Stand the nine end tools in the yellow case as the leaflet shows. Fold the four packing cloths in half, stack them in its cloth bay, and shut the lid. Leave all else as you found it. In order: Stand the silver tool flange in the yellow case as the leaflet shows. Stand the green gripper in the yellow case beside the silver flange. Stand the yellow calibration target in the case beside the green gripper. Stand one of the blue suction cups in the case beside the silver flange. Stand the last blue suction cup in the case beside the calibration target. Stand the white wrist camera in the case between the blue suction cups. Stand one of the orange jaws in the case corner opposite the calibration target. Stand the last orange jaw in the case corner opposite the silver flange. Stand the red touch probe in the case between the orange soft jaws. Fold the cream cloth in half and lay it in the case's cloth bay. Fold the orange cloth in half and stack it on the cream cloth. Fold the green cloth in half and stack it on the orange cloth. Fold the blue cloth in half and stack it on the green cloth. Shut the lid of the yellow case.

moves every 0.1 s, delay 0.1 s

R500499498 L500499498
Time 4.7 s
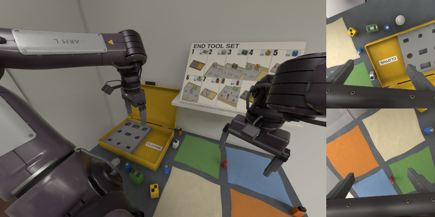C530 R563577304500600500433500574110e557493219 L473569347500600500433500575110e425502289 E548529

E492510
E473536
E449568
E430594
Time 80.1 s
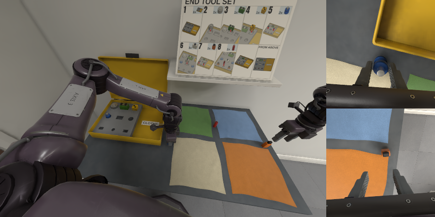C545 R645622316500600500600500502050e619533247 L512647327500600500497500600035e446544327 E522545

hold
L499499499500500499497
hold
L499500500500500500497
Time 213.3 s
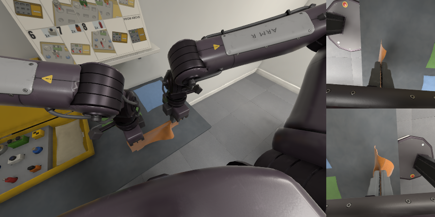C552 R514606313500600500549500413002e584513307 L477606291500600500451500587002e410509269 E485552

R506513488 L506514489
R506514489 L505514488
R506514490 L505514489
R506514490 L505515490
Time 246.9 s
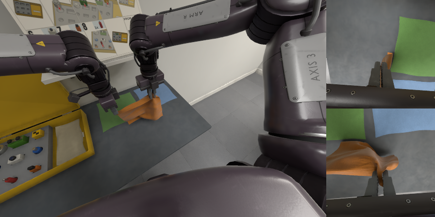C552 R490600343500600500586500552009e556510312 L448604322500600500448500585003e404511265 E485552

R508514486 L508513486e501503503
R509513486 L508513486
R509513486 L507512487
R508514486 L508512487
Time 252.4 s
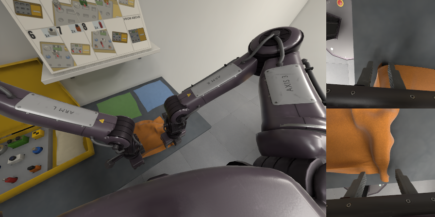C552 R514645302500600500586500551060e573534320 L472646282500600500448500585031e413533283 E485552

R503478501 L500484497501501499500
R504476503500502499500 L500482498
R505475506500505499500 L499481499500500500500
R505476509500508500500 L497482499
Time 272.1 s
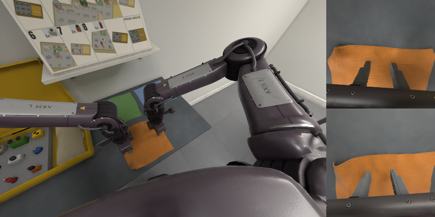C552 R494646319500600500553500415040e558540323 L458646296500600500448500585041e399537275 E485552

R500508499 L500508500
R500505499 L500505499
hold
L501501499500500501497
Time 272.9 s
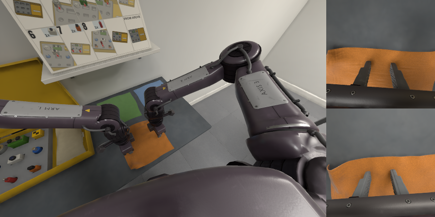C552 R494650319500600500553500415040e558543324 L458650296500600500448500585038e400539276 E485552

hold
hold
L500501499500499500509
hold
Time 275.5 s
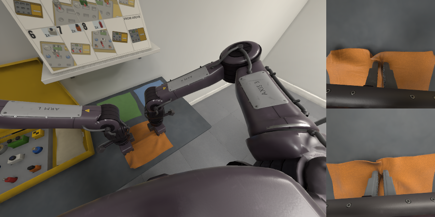C552 R494650319500600500553500415004e558543324 L458650296500600500448500585004e400539276 E485552

hold
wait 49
R501499499 L500500499
R501497499 L500498499
R500494500 L500495499
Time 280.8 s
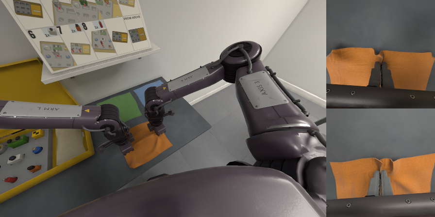C552 R494649319500600500553500415002e558543324 L458649296500600500447500585002e400539276 E485552

R500492500 L500492499
R500490499 L500490499
R500489499 L500489499
R501489500 L500489499
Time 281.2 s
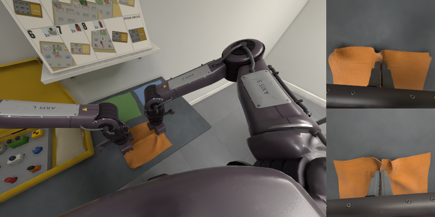C552 R494646319500600500553500415002e559541323 L458647296500600500447500585002e399538275 E485552

R501489499 L500489499
R501489499 L501489499
R500490499 L501489499
R500491499 L500491499
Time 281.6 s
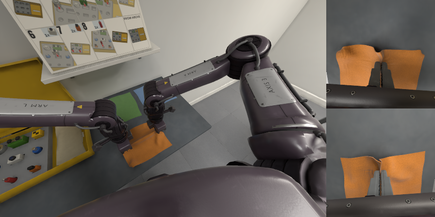C552 R494642319500600500553500415002e560539323 L458643296500600500447500585002e398535273 E485552

R501492499 L500493499
R501494500 L500494500
L500496500
R500498499
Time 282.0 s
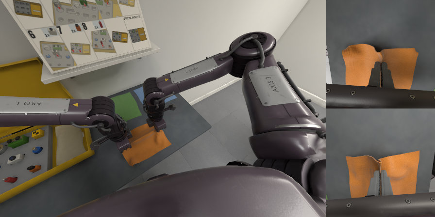C552 R494638319500600500553500415002e561537322 L458639296500600500447500585002e398534272 E485552

L501499499
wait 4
R501500499
hold
hold
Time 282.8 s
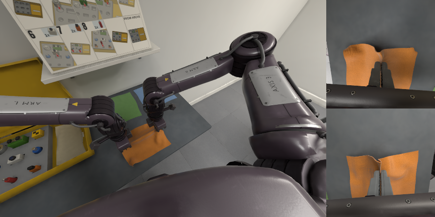C552 R494638319500600500553500415002e561537322 L458638296500600500447500585002e398533272 E485552

hold
R501497499 L500497499
R501493499 L500493499501499500500
R500488499 L501488499e500491497
R500485499 L501485498500500500500
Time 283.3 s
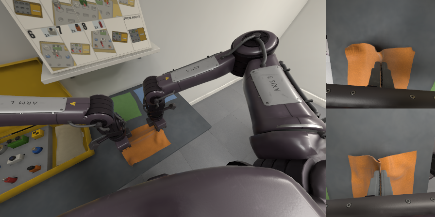C552 R495636319500600500553500415002e561536322 L458636296500600501447500585002e397533272 E485552

R501482499 L500482499
R501480499 L500480499
R500479499 L500479499
R500479499e500486496 L501479499
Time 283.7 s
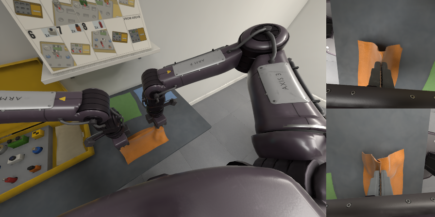C552 R495628319500600500553500415002e563532321 L458628296500600500447500585002e397528269 E485552

R500479500e499480494 L501479499
R500479499e498477492 L501479499
R501479498 L500479499
R501479499 L500479499
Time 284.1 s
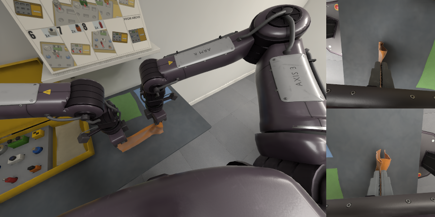C552 R494619319500600500553500415002e564524319 L458619296500600500447500585002e396524266 E485552

R500479499 L501479499e501488493
R500479500e500484492 L501479499e504483492
R501479499e499479490 L501479499e505480491
R501479499e500483491 L501480499e503484491
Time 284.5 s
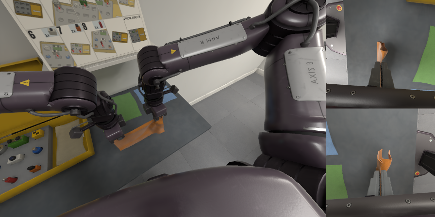C552 R494610319500600500553500415002e565518316 L458610296500600500447500585002e396518262 E485552

R500483499 L501483499
R500486499 L500486499
R500490500 L500489500
R501493500e498492495 L501493500
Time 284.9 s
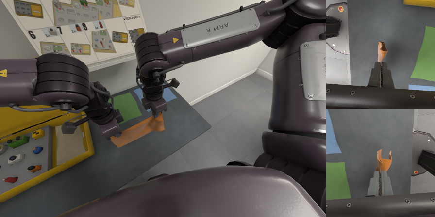C552 R494603319500600500553500415002e566513313 L458603296500600500447500585002e397513259 E485552

R501496499
R501499498501499500500
hold
hold
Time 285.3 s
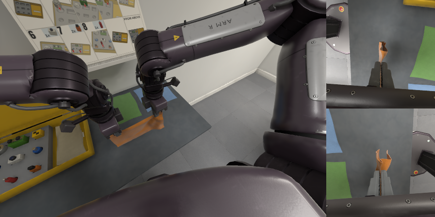C552 R495602319500600500553500415002e566511311 L458602296500600500447500585002e397512259 E485552

R500499499 L500499499
hold
hold
hold
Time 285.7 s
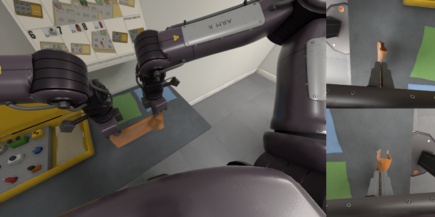C552 R494602319500600501553500415002e566510311 L458602296500600500447500585002e397512258 E485552

hold
hold
hold
hold
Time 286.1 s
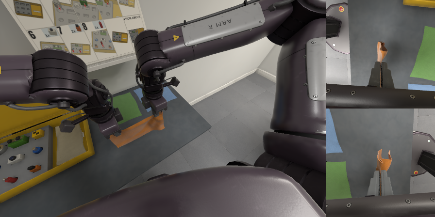C552 R494602319500600501553500415002e566510311 L458602296500600500447500585002e397512258 E485552

B501501504
B503504513
L500500499 B506507525
B508510537
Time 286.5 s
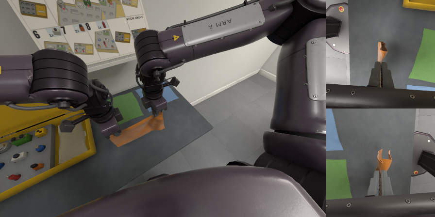C552 R494602319500600501553501415002e566511311 L457602296500600500447500585002e397512259 E485552

B510513547
B512516556
B514518564
B515519570
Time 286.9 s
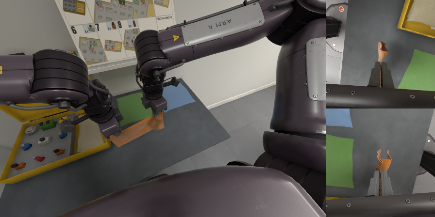C552 R494602319500600500553500415002e569511309 L458602296500600500447500585002e399512260 E485552

B515521573
B516522575
B516522576
B515521575
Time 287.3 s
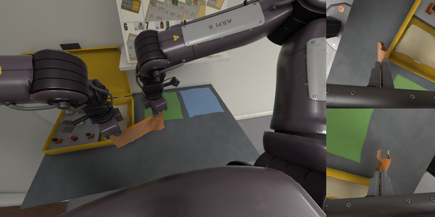C552 R494602319500600500553500415002e565510311 L458602296500600500447500585002e397512258 E485552

B514520571
B514518565
B512516557
B510513549
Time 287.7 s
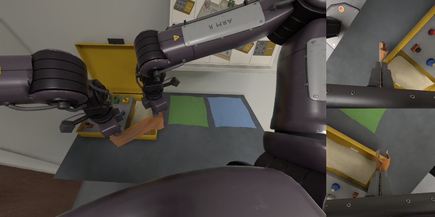C552 R495602319500600501553500415002e566510311 L458602296500600500447500585002e397512258 E485552

B509511539
B507508529
B504504517
hold
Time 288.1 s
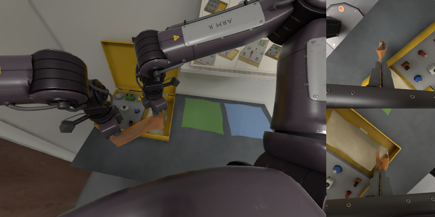C552 R495602319500600501553500415002e567510310 L458602296500600500447500585002e398512259 E485552

hold
hold
hold
hold
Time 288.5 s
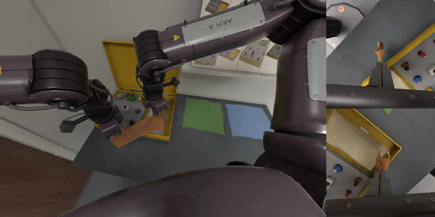C552 R494602319500600501553501415002e565510311 L458602296500600500447500585002e397512258 E485552

hold
hold
hold
hold
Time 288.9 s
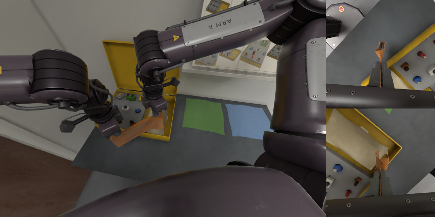C552 R494602319500600501553500415002e566510311 L458602296500600500447500585002e397512258 E485552

hold
hold
hold
hold
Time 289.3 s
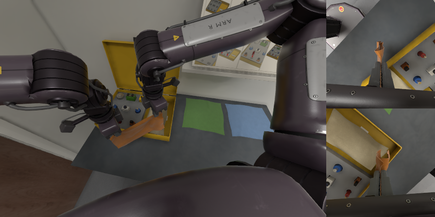C552 R494602319500600501553500415002e566510311 L458602296500600500447500585002e397512258 E485552

hold
hold
hold
hold
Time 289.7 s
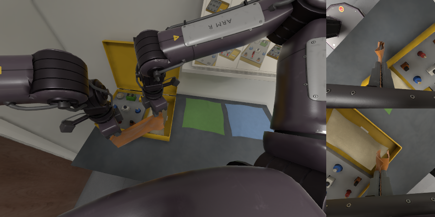C552 R494602319500600501553500415002e566510311 L458602296500600500447500585002e397512258 E485552

hold
hold
hold
hold
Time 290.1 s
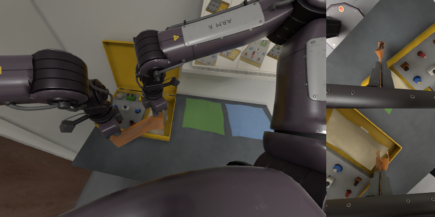C552 R494602319500600501553500415002e566510311 L458602296500600500447500585002e397512258 E485552

hold
hold
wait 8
R502499503500499500500 L503499501500498500500
R503499508500497500500 L506499503500497500500e508494504
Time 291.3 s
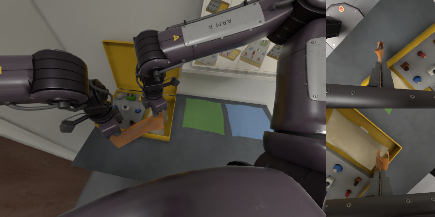C552 R494602319500600501553500415002e566510311 L458602296500600500447500585002e397512258 E485552

R504500513500495499500 L509500506499495500500e512490505
R505500517499492499500 L512499508499492499500e513493508
R506499520499491499500 L514499509499491499500
R506499522500490499500 L516500511499490499500
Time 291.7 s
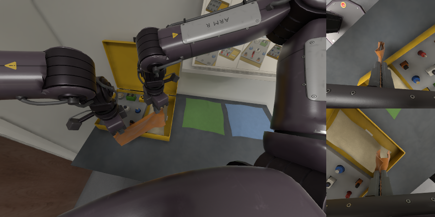C552 R496602325501600500560499420002e565510311 L461602299501600499440501580002e401509261 E485552

R506499523500489498500 L517500511499489499500
R505499523500489498500 L516499511499489499500
R505499522500490498500 L516499511499489498500
R504499522499490498500 L516499511499490498500
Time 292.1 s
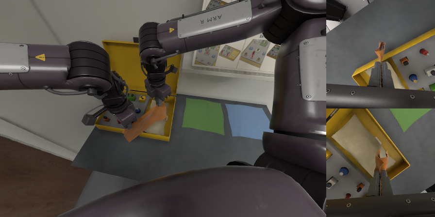C552 R498602335504600499572497431002e563510311 L468602304502600498428503569002e407510267 E485552

R503499522500489498500 L516499512499490498500
R503500521500489498500 L516500512499489498500
R503500521500490497500 L515500512499489498500
R502499520500490497500e479498499 L514499512499490498500e511503509
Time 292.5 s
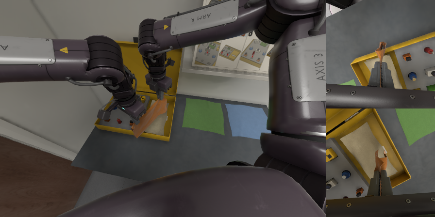C552 R500602345507600499582494443002e558510311 L475602310505600496418507557002e411512272 E485552

R500499519501490497500 L513499512499490498500e511503508
R499499519501490497500 L514500511499490497500e509506509
R500500518501490497500 L514500512499490497500
R500501518501490497500 L513501513499489497500
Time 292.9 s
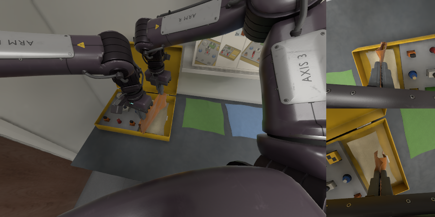C552 R500602353511599500589490455002e550509310 L481602315509600495411510545002e416514276 E485552

R500501518501490496500 L514501512499489497500
R501501517501490496500 L515501512500490497500
R505503514500491496500 L518503510500491497500
R510505510500492497500 L522505507499492496500
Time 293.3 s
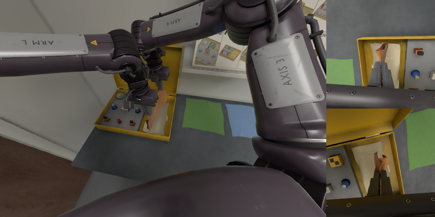C552 R500603362516599503594486469002e542510310 L487603321514599495406515529002e419517279 E485552

R516508506500494497500e503509506 L525508504499494497500
R521511502500496498500 L526511500500496498500
R521515498500498498500 L525515498500498498500
R519516496 L521516497
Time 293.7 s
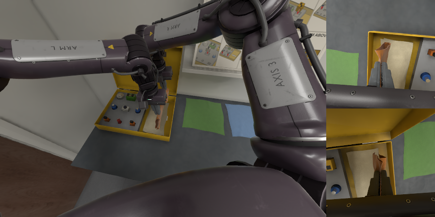C552 R506607366521598505596481480002e543513312 L498607324519598496404520518002e425522284 E485552

R514516496e512511508 L514516496
R510515497e511514509 L509515497
R506512497e505512507 L505511498
R503507498 L503507498
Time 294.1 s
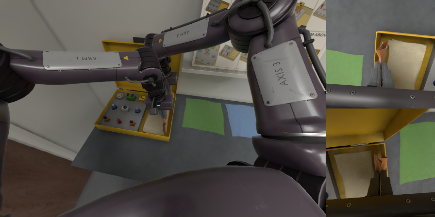C552 R513614365522597505596480480002e549516315 L505614323520598496404521518002e429526287 E485552

L501503498
hold
hold
R500499499
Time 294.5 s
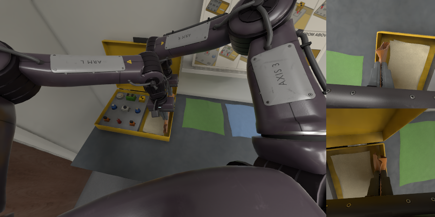C552 R513616365522597505596479480002e550517315 L506616323520598496404521518002e430528288 E485552

hold
L499499499
hold
L499499498
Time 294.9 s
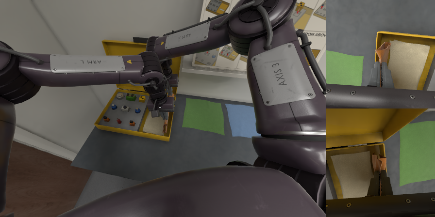C552 R514616365522597505596480480002e550517315 L506616323520598496404521518002e430528288 E485552

hold
hold
hold
hold
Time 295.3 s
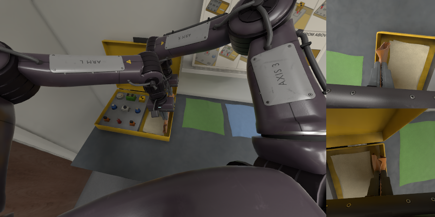C552 R514616365522597505596479480002e550517315 L506616323520598496404521518002e430528288 E485552

hold
hold
hold
hold
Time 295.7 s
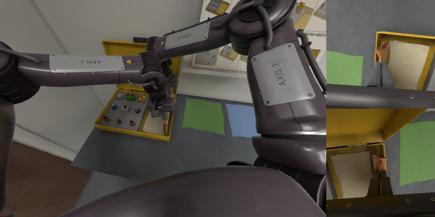C552 R514616365522597505596480480002e550517315 L506616323520598496404521518002e430528288 E485552

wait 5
R498501498500499500500 L498501499501499500500
R496503498 L496503499
R494505499 L494505499
R492506499 L492507500
R491508500 L491508500
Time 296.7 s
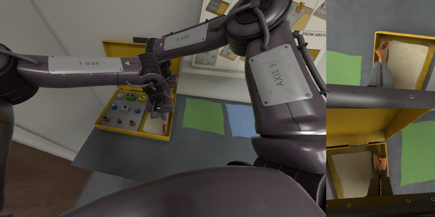C552 R512617365522597505596480481002e549518316 L504617323520598497404521517002e428528288 E485552

R490509500 L490509500
R490509501500500500500 L489510501
R489509501 L489510501
R489509501 L489509501
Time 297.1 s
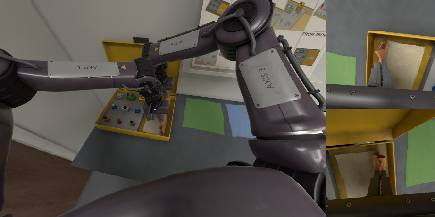C552 R508622366522597505596479481002e544522317 L500622324520598497404521517002e426531288 E485552

R489510500 L489509501
R490509500 L490509501
R490509501 L490510501
R490509501e488520504 L489510501
